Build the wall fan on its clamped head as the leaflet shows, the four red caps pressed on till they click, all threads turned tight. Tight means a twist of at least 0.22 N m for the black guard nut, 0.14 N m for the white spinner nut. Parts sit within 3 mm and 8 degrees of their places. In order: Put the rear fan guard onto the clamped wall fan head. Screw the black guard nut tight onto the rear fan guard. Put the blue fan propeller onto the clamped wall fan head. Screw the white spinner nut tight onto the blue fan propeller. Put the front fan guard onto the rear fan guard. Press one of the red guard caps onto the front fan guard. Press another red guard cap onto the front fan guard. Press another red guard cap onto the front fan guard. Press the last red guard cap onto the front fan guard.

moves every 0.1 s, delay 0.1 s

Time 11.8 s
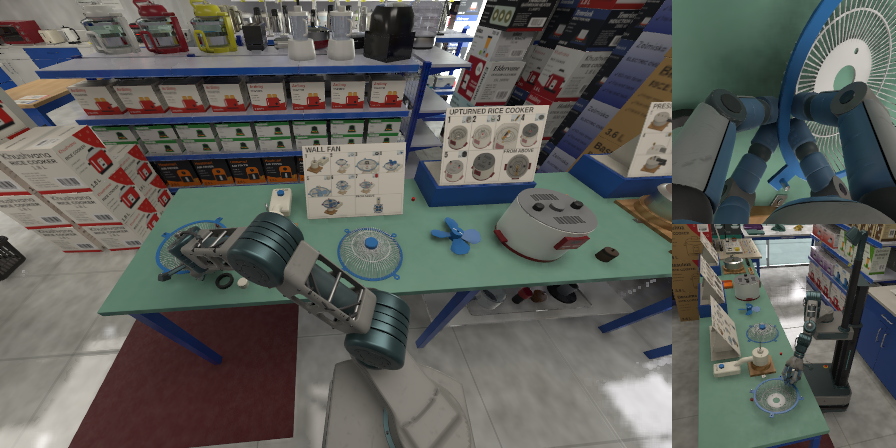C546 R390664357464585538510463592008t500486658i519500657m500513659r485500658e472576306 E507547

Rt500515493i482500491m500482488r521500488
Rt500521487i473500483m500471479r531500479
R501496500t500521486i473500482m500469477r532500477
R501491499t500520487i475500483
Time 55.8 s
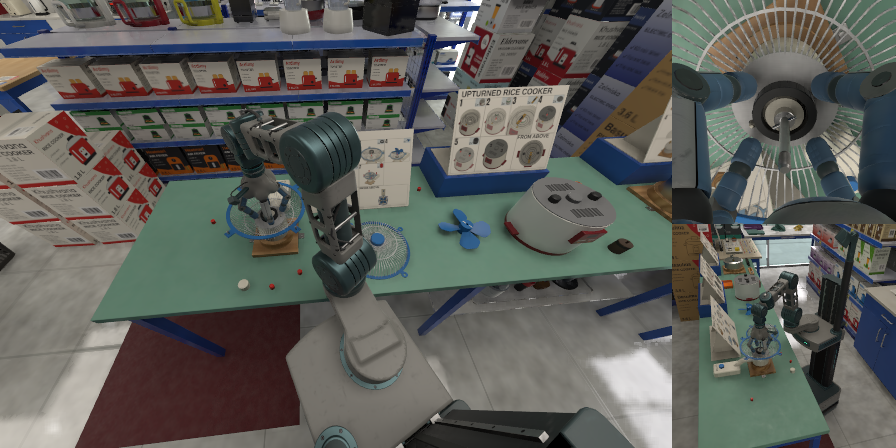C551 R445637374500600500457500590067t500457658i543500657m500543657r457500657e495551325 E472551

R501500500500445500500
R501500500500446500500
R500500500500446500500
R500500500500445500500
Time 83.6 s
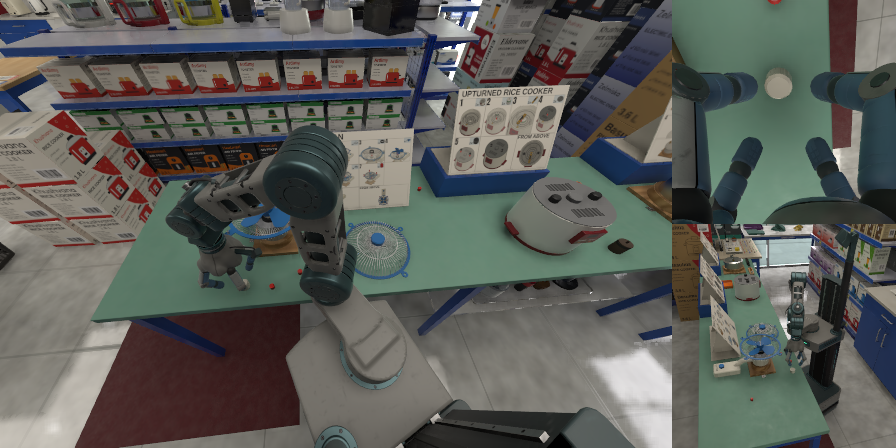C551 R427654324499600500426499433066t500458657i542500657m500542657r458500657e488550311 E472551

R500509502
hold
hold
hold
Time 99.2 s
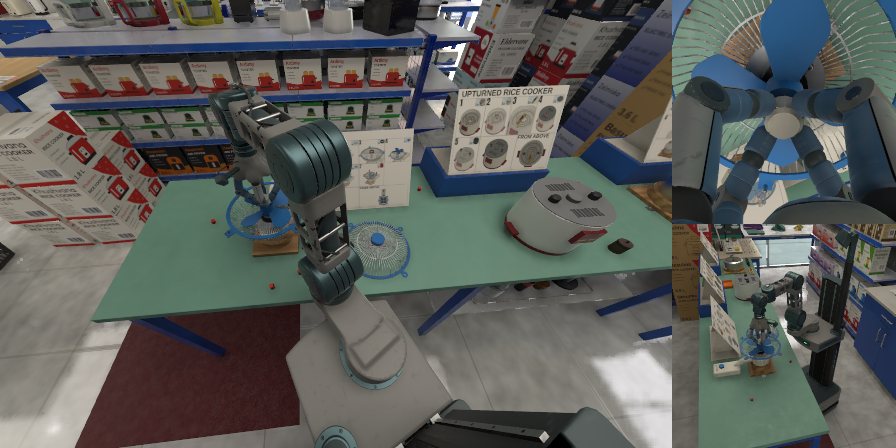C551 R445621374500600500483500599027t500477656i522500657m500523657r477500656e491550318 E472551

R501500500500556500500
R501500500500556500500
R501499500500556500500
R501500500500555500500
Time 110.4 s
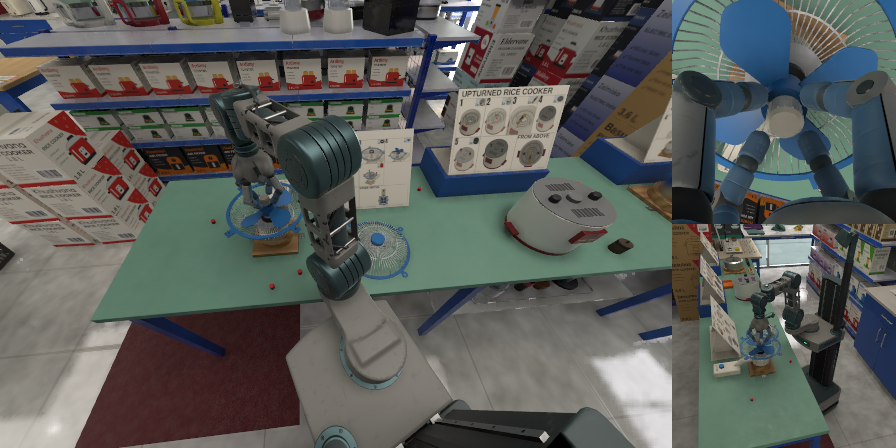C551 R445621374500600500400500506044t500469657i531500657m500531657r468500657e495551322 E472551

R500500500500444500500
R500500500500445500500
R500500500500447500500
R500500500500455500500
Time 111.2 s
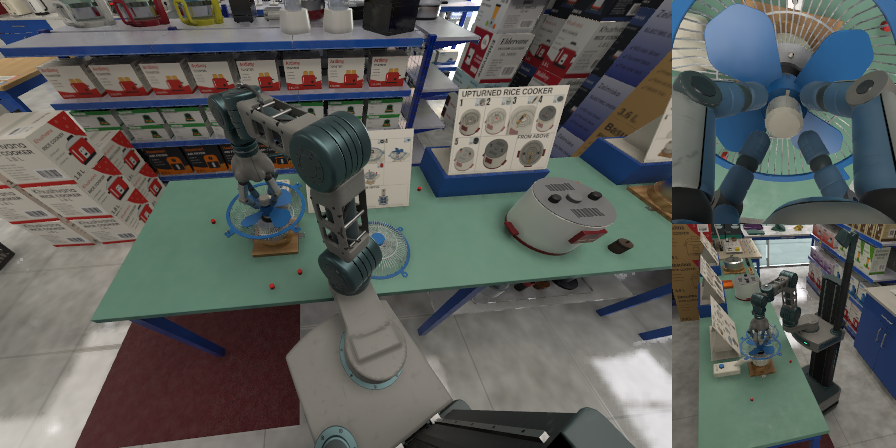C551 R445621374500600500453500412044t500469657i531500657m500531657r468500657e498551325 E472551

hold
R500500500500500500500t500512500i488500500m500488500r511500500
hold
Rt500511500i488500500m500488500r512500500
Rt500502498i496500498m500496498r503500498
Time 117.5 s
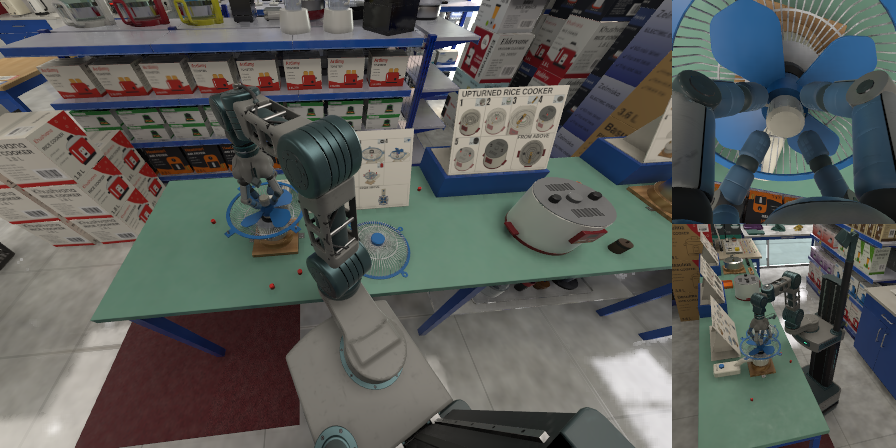C551 R446621374500600500405500531044t500469657i531500657m500531657r469500657e495550321 E472551

R500500500500445500500
R500500500499445500500
R500500500499445500500
R500500500500446500500
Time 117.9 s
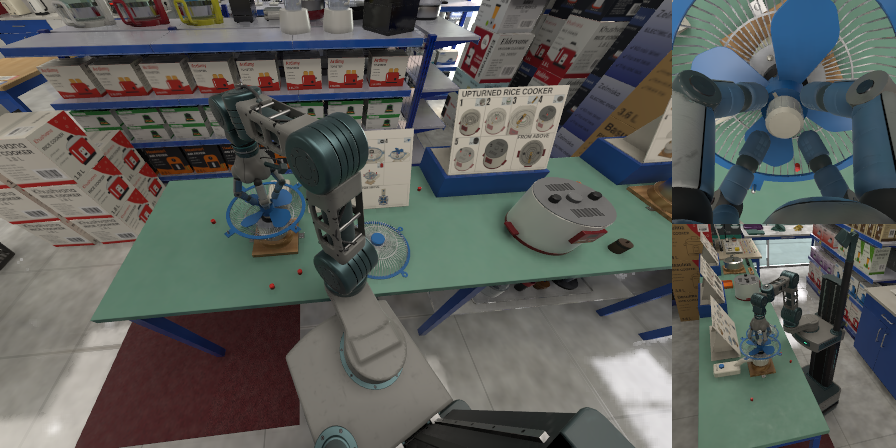C551 R445621374500600500418500443044t500469657i531500657m500531657r469500657e498551325 E472551

R500500500500448500500
R500500500500456500500
R500500500500466501500
R500500500500481501500
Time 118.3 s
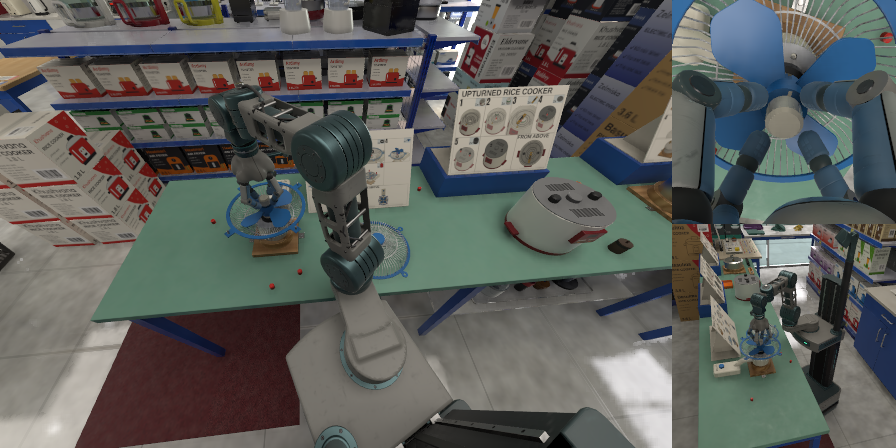C551 R445622374501600500468500405044t500469657i531500657m500531657r469500657e499551326 E472551

hold
R500500500
hold
Rt500504500i494500500m500494500r505500500
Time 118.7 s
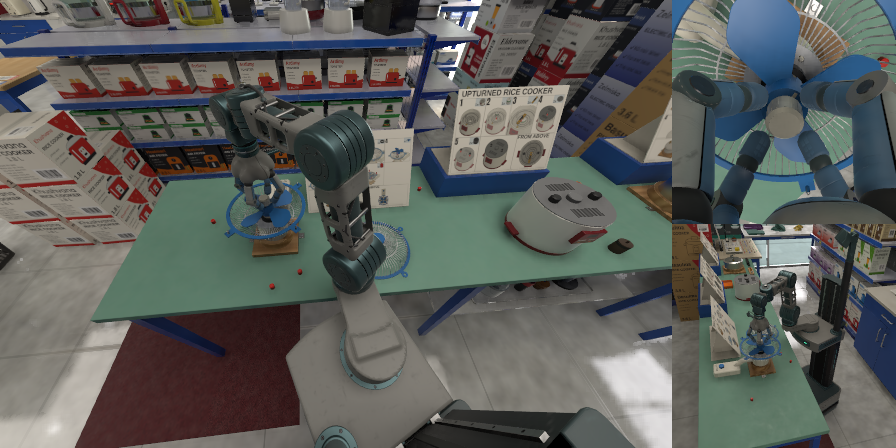C551 R445622374500600500484500401044t500469657i531500657m500531657r469500657e500551327 E472551

Rt500510500i488500500m500488500r511500500
Rt500510500i488500500m500488500r511500500
Rt500503501i498500500m500498500r502500500
Rt500501498i495500496m500494496r505500497
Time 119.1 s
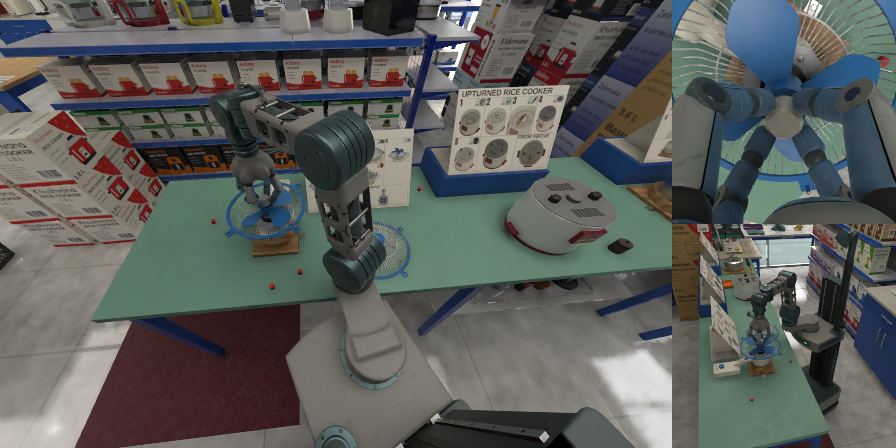C551 R445621374500600500484500401029t500477658i523500658m500524659r476500658e500551327 E472551

R500501500t500506495i487500492m500486492r513500493
R500501500500502500500t500510494i481500490m500481490r518500490
R500499500500513500500i483500491r517500491
R500499500500526500500i483500492r516500492
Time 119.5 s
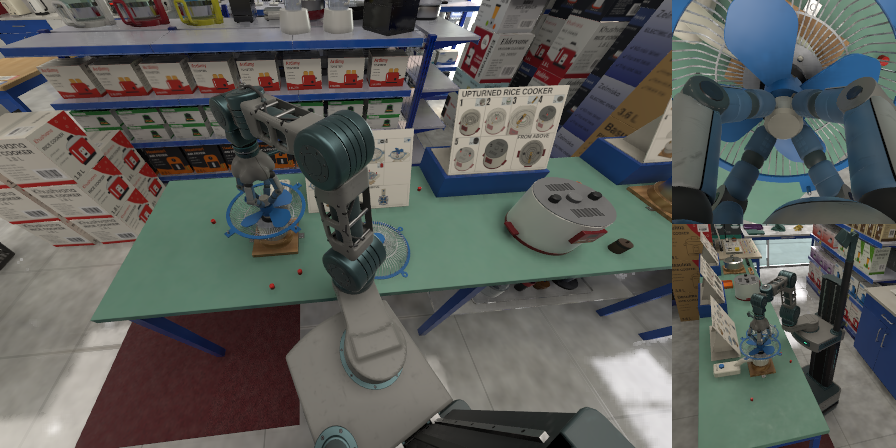C551 R445622374500600500477500403027t500477655i522500656m500523657r477500656e500551327 E472551

R500499500500541500500
R500499500500552500500
R500499500500557499500
R500499500500557499500
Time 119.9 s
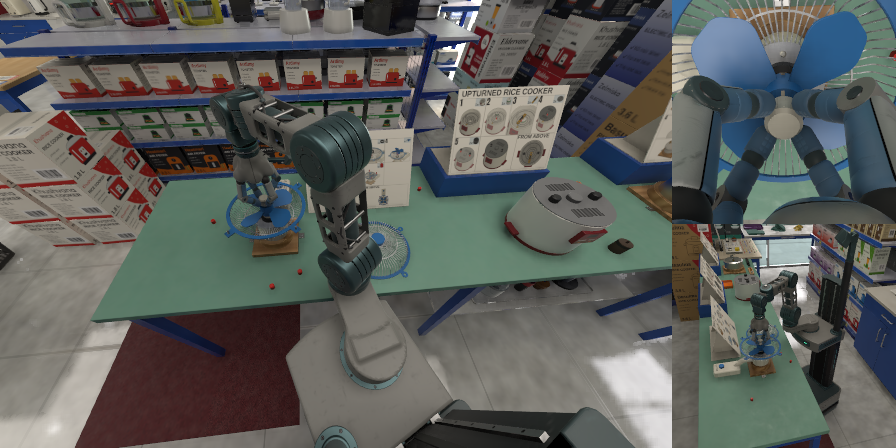C551 R445622374500600500419500441027t500477655i522500656m500523657r477500656e498551325 E472551

R500499500500557500500
R501499500501558500500
R500499500500558500500
R500499501500557500500
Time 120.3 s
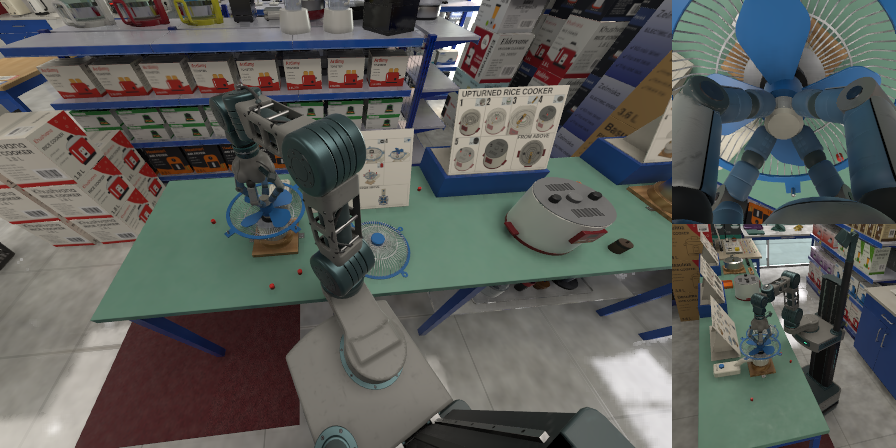C551 R445622374500600500401500511027t500477655i522500656m500523657r477500656e496551322 E472551

R501499501500557500500
R501499500500558500500
R501499500500558500500
R501499500500557500500
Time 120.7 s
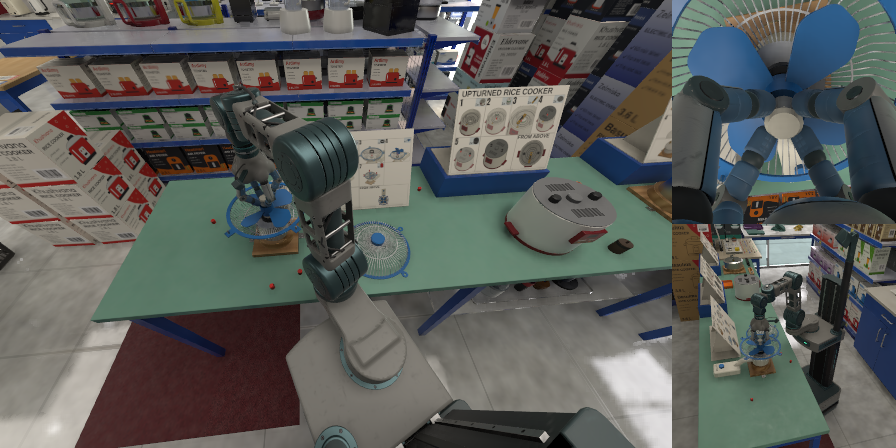C551 R445622374500600500443500582027t500477655i523500656m500523657r477500656e493550320 E472551

R501499500500557500500
R501499500499557500500
R501499500499558500500
R500499500500558499500
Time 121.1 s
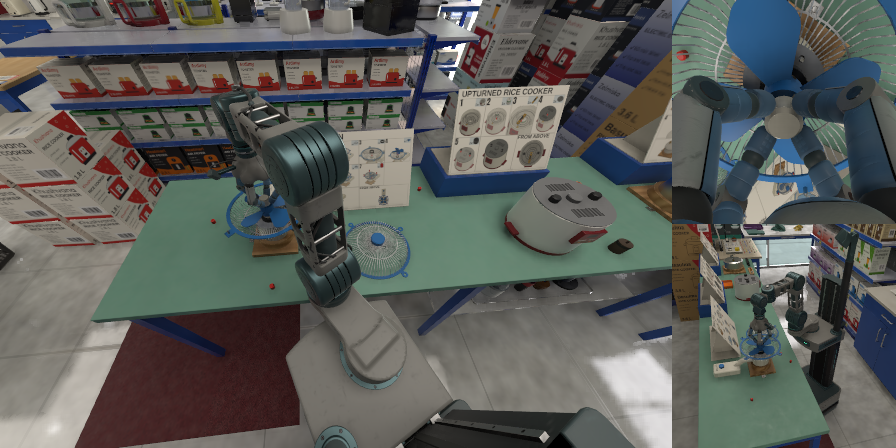C551 R445622374500600500534501594027t500477655i523500656m500522656r477500656e489550316 E472551

R500499500500557499500
R501499500500557500500
R501499500501557500500
R501499500501556500500
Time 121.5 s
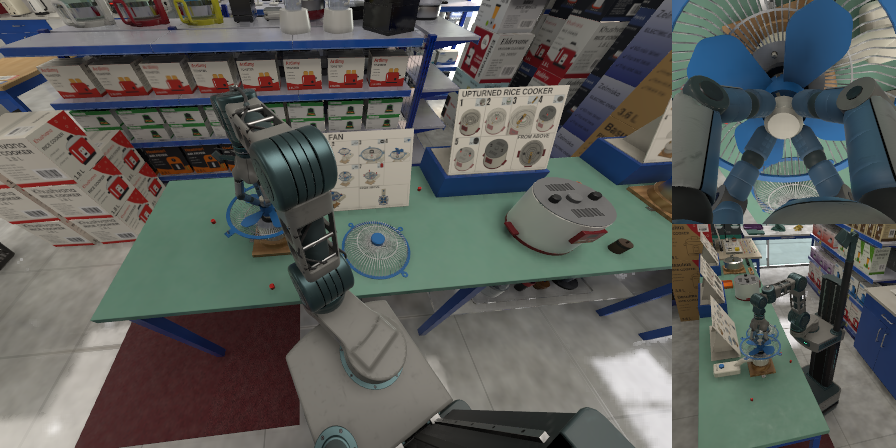C551 R445622374500600500589500546027t500477656i522500656m500522656r477500656e486550315 E472551

R500499500500547500500
R500499500500537500500
R500499500500529500500
R501499500500524500500
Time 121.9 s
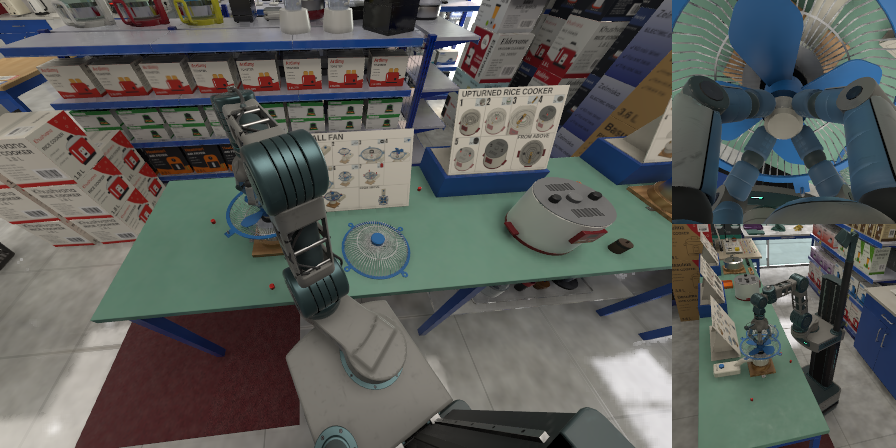C551 R445622374500600500598500479027t500477656i522500656m500522656r477500656e483551312 E472551

R500499500500519500500
R500499500500515500500
R500499500500509500500
hold
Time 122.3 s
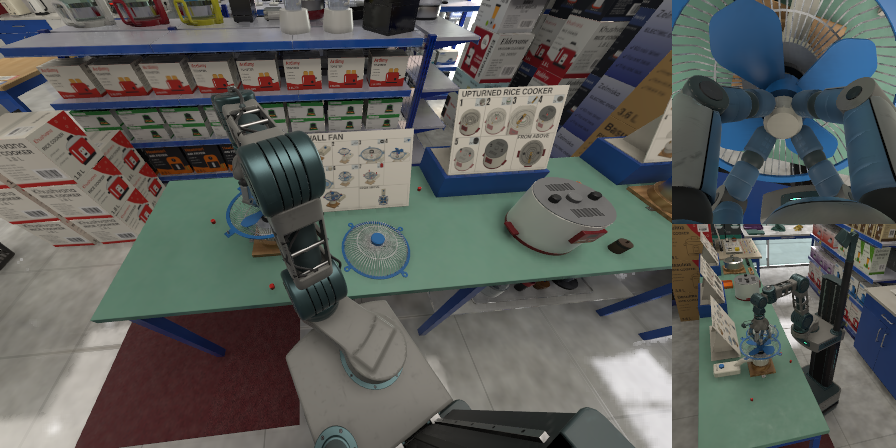C551 R445622374500600500592500460027t500477656i522500656m500522656r477500656e482551312 E472551

hold
Rt500507497i488500494m500488494r513500494
Rt500502499i496500498m500496498r505500498
Rt500499500i501500500m500501500r499500500
Rt500497500i503500500m500503500r497500500
Rt500496500i504500500m500504500r496500500
R500500500500501500500
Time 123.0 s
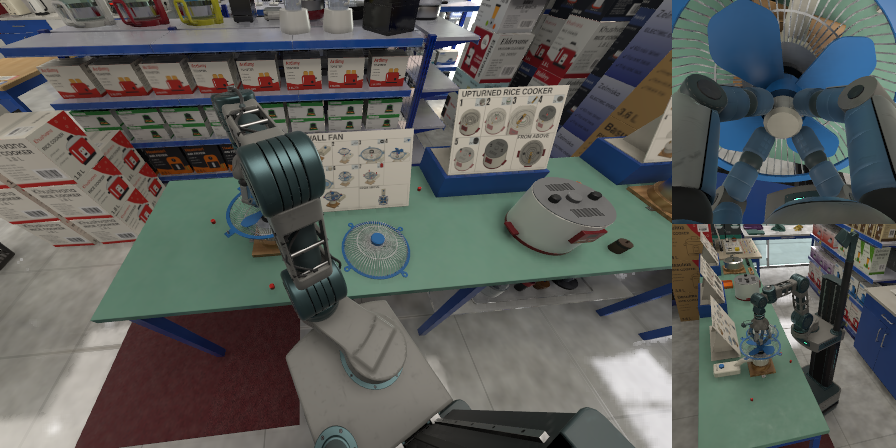C551 R445622374500600500591500459031t500475656i524500657m500524657r474500657e482551312 E472551

Rt500499500i504500500m500504500r497500500
Rt500499500i504500500m500504500r497500500
Rt500498501
Ri502500501m500502501r498500501
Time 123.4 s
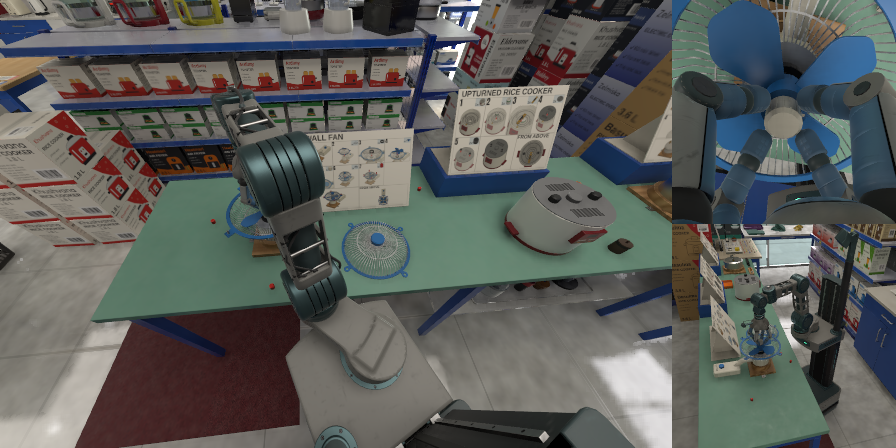C551 R445622374500600500591500458038t500472656i529500657m500529657r471500657e482551312 E472551

Rt500498501i502500501m500502501
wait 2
R501495499501500500500t500487500i512500500m500512500r488500500
R503490499502500501500t500481500i519500500m500519500r481500500
R508484498506499503500t500484500
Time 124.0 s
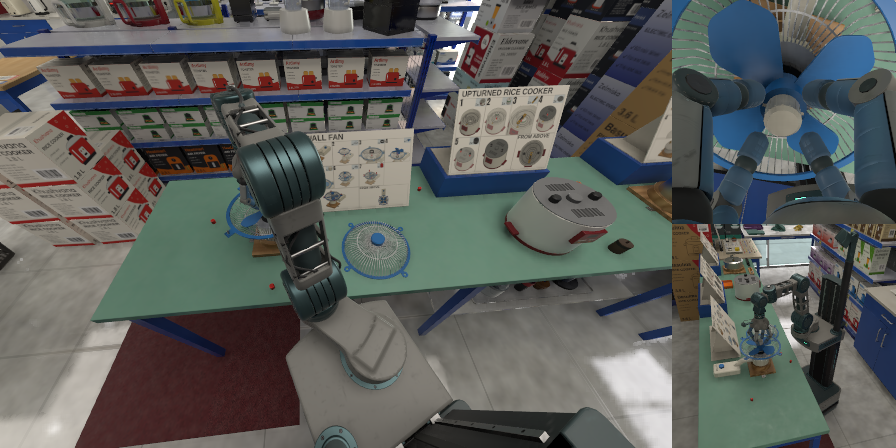C551 R446621373499600501591501459057t500462657i537500658m500537658r463500658e482551311 E472551

R516481496511498505500
R528482493517497507500
R539486492522497507500
R550495492522496505500
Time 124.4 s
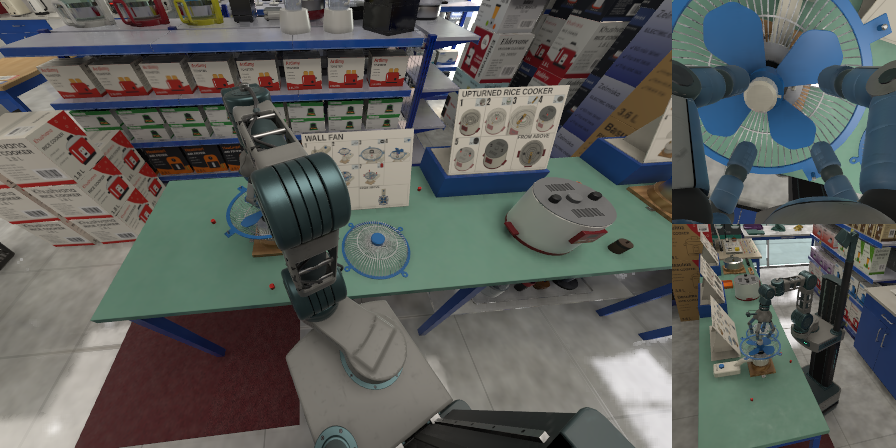C551 R454613372491598520592516463081t500450657i550500658m500550658r450500658e490550298 E472551

R556502493519495501500
R558508494511495496500
R559511494503496492500
R559513494496496489500
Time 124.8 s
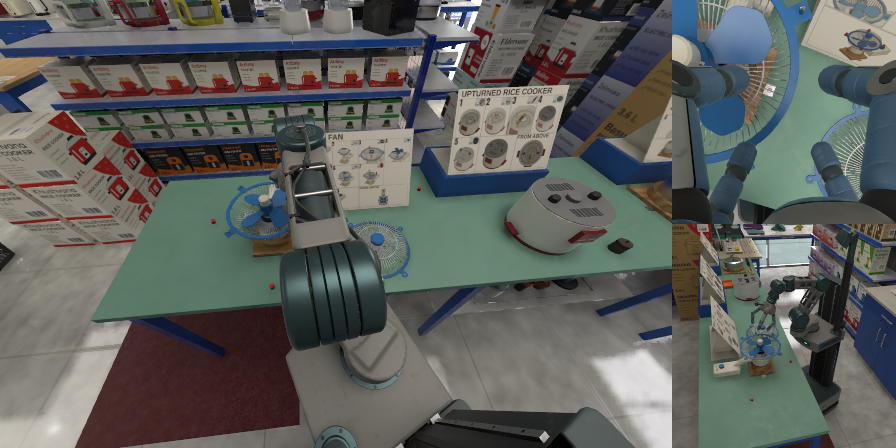C551 R478615370488590541594524475081t500450657i550500657m500550658r450500658e499558274 E472551

R559514494491496488500
R558516494489495490500
R558518494489496491500
R558520494489496493500
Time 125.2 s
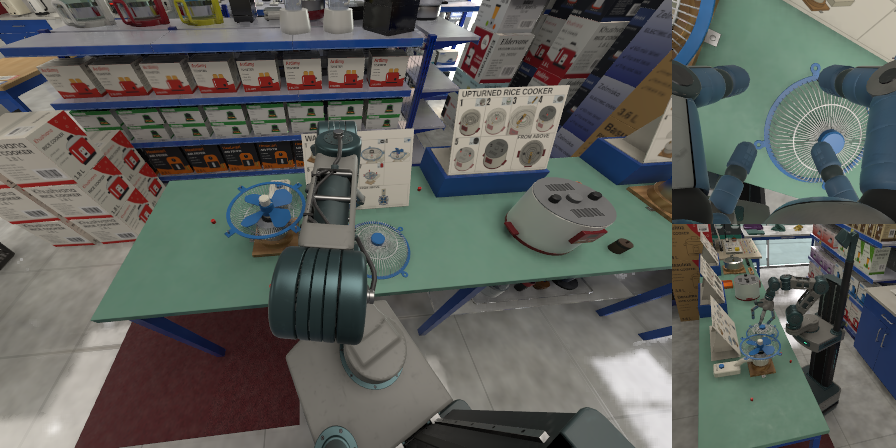C551 R503621367499595531598507480081t500450657i550500657m500550658r450500658e497561274 E472551

R556521493489495495500
R553526494488495497500
R548530495487496499500
R538531497487497501500
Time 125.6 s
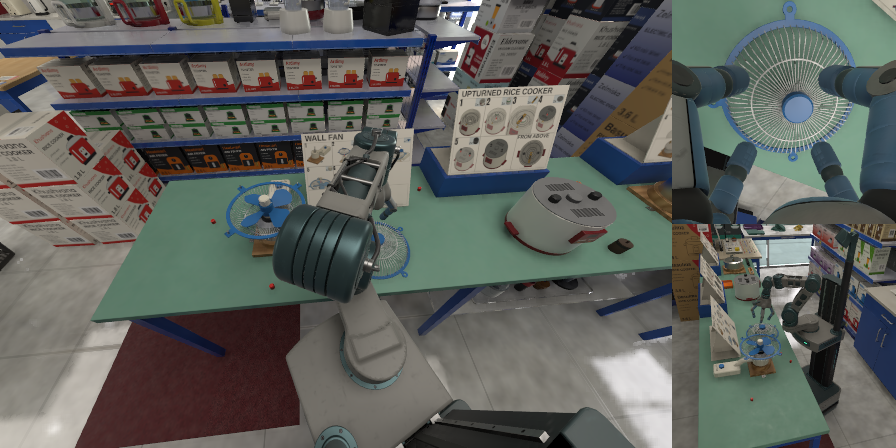C551 R528633364503599512599499488081t500450657i550500657m500550658r450500658e500556290 E472551

R527530498489498502500
R515525499493499502500
R506518499496499501500
R502509500
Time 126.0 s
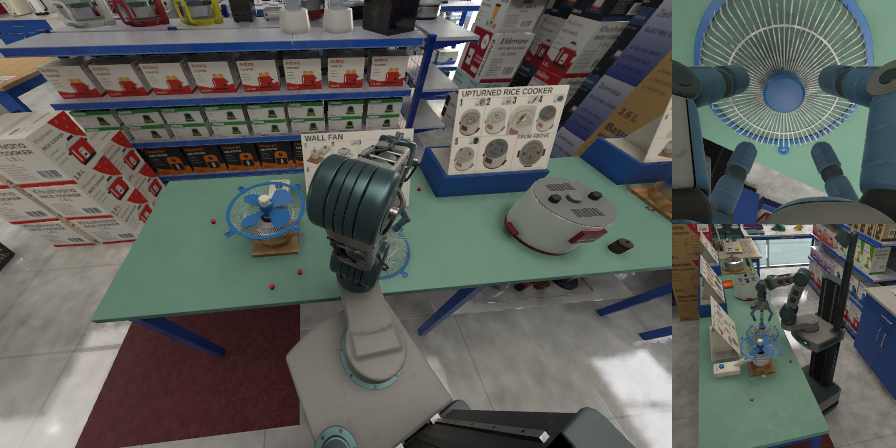C551 R536644363500600500600501491081t500450657i550500657m500550658r450500658e507552302 E472551

hold
hold
hold
R500504500500501500500t500505500i495500500m500495500r505500500
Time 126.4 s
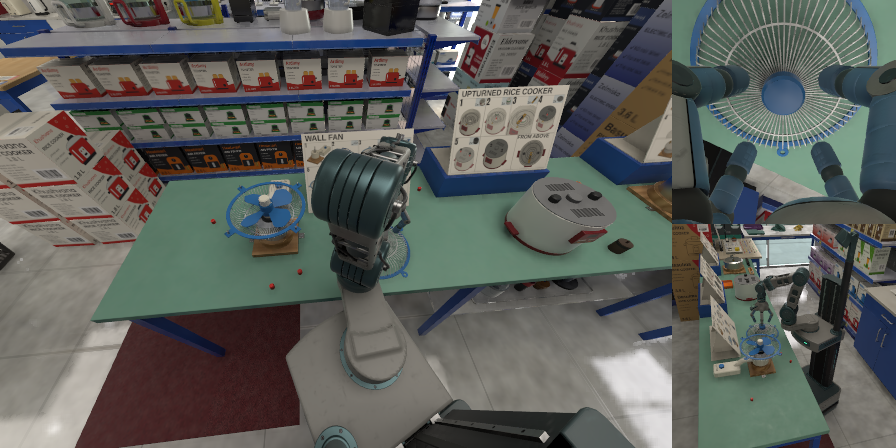C551 R537645363500600500600500491081t500450657i550500657m500550658r450500658e508552303 E472551

R500510499
R500516499t500505500i495500500m500495500r505500500
R501520499500501500500t500505500i495500500m500495500r506500500e500497512
R501521499t500505500i495500500m500495500r506500500e498496515
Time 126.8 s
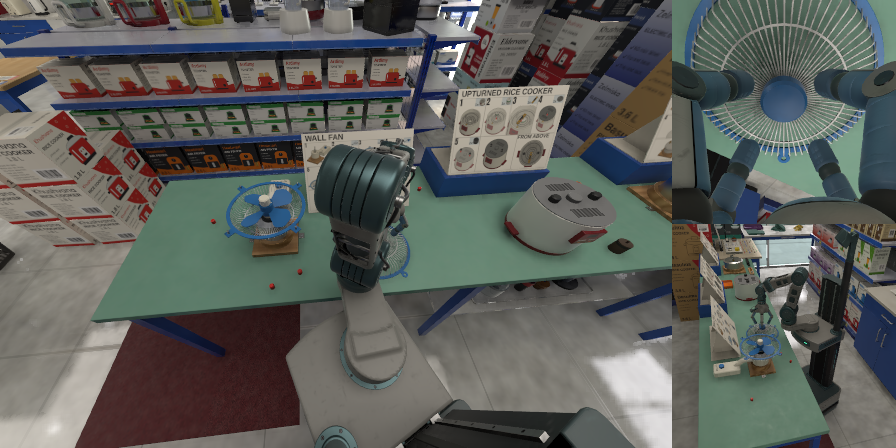C551 R537650363500600500599500490071t500455657i545500658m500545658r455500658e508551305 E472551

R500518500t500505500i495500500m500495500r506500500e498497514
R500512500t500504500i495500500m500495500r506500500e498498510
R500508500t500504500i495500500m500495500r506500500e498499506
Rt500504500i495500500m500495500r506500500e499499502
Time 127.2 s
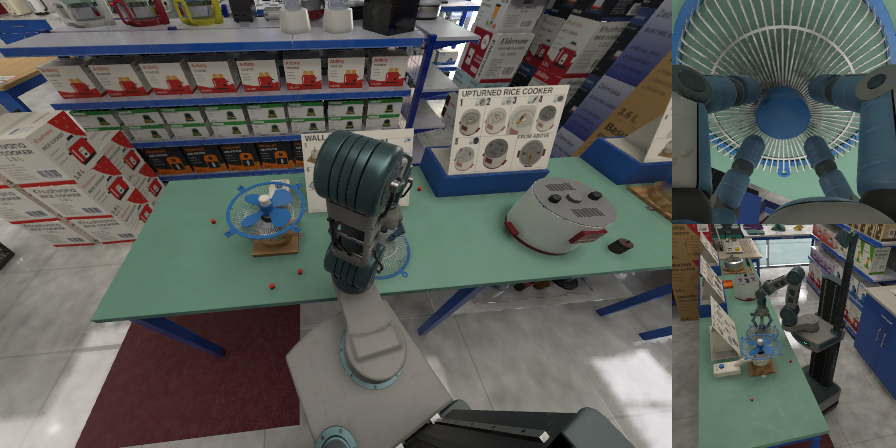C551 R537657362499600500599501489059t500462657i539500658m500539658r462500658e508550311 E472551

Rt500504500i495500500m500495500r506500500
Rt500504500i495500500m500495500r506500500
Rt500504500i495500500m500495500r506500500
R500500500t500504500i495500500m500495500r500500499
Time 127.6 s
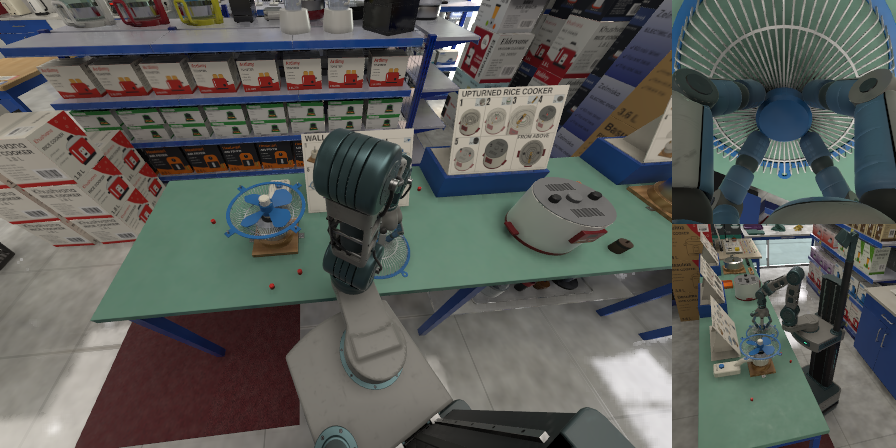C551 R537657362500600500599500489048t500467657i533500658m500533658r468500658e508550312 E472551

Rt500499500i500500499m500495500r499500499
Rt500506498i489500496m500489496r514500495
Rt500514494i478500490m500479490r526500489
Rt500521491i469500485m500471485r532500485
hold
R500499500
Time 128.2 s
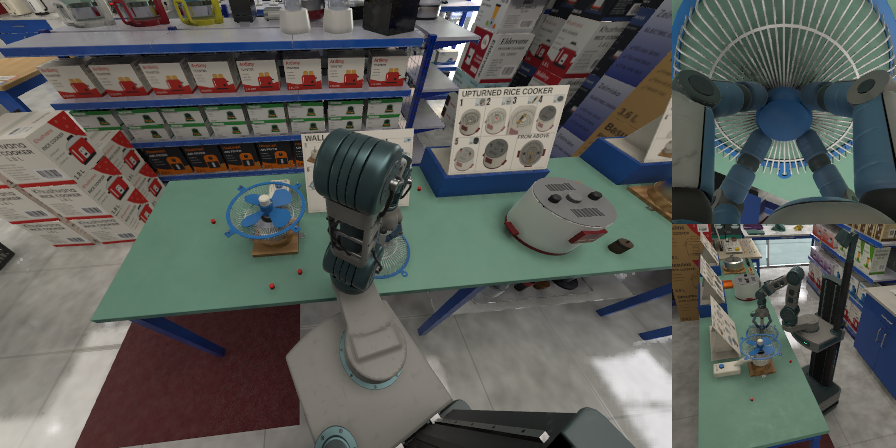C551 R537657362500600500599500489042t500469657i531500657m500529657r471500657e508550312 E472551

R500496500
R499491500e493500496
R496482500e485500493
R492473501500499500500e480500489
R487462502
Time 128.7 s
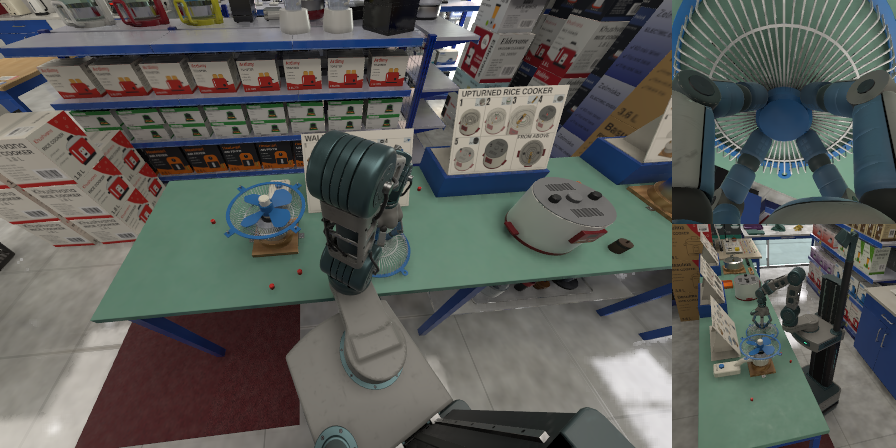C551 R536654362500600500599500489042t500469657i531500657m500529657r471500657e505550310 E472551

R481453503500499500500
R475449504500498500500
R469448505499497500500
R464448506499497500500
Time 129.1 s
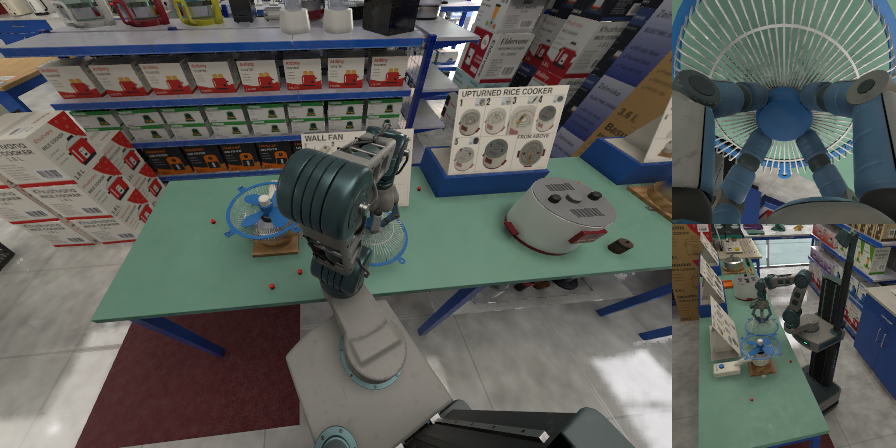C551 R527632364500600501600500492042t500469657i531500657m500529657r471500657e496551299 E472551

R461450506
R458454506500497501500
R455460506499496501500
R456468505499497500500
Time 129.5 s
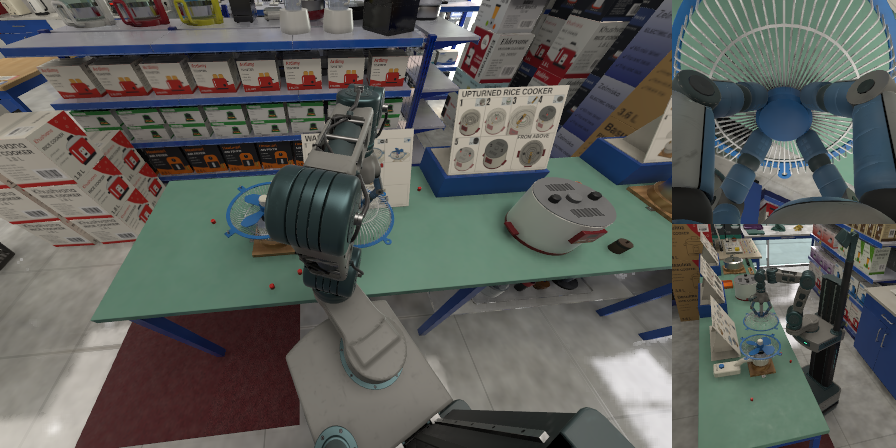C551 R512614366500600501600500495042t500469657i531500657m500529657r471500657e495551296 E472551

R457477505500497500500t500519492i470499486m501472486r530499485
R455482506500497500500i470499486m501472486r530499485
R448483507500497501500i470499486m501472486r530499485
R441485507500497501500i470499486m502472486r530499485
